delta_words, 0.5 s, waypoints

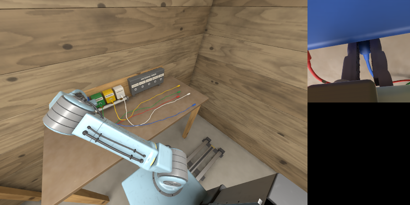R -478 552 495, -26 90 35, 81 0 59, 13. Base. Camera 665, 0 69 72, 100 0 0

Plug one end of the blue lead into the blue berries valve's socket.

R left 3 away 4 tipaway 0 close 13 B500500500
